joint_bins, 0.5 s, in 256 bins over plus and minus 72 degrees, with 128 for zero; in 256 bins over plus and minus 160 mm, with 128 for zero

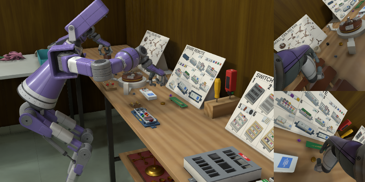R joints 128 58 -87 109 60 -79 62, 582 -241 97, -2 -3 -100, 99 -16 -1, 11, tips 17 29 107, 17 65 108, 7 44 74, -10 40 66. L joints 146 129 -85 133 96 -78 -1, 292 438 128, 0 0 -100, -100 9 0, 7, tips 17 -31 106, 18 -63 108, 6 -43 74, -10 -41 66. Torso joints 291. Base. Camera 328 -1963 696, 7 94 -34, 100 -9 -3

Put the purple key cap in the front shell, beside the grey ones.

120 95 123 95 117 128 148 30 128 128 128 128 128 128 128 128 128 128 128 128 128 128 127 128 128 128 128 19 128 128 128 128 128 128 128 128 128 128 128 128 130 128 128 128
